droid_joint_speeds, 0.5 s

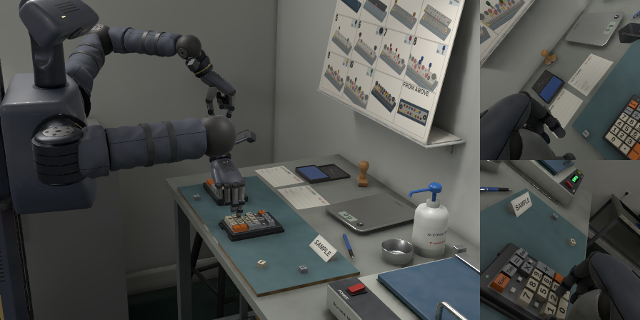R joints 91 -6 -107 79 83 -115 165, 483 -3 59, 3 -12 -99, 14 -98 12, 13, tips 15 27 124, 15 66 125, 7 44 74, -10 40 66, -22 39 59. L joints 135 68 -125 115 89 -63 35, 502 297 222, -8 2 -100, -97 21 8, 11, tips 15 -28 125, 15 -65 126, 6 -44 74, -10 -40 66, -21 -39 59. Torso joints 578. Base. Camera 143 -1485 793, 21 91 -36, 97 -23 1

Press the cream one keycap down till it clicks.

[0.04, 0.05, -0.06, 0.05, 0.04, 0.01, -0.02, 0.86, 0.000, 0.000, 0.000, 0.000, 0.000, 0.000, 0.000, 0.000, 0.000, 0.000, 0.000, 0.000, 0.000, 0.000, 0.000, 0.00, 0.00, 0.00, 0.00, 0.00, 0.00, 0.00, 0.89, 0.000, 0.000, 0.000, 0.000, 0.000, 0.000, 0.000, 0.000, 0.000, 0.000, 0.000, 0.000, 0.000, 0.000, 0.000, -0.002, 0.000, 0.000, 0.000]
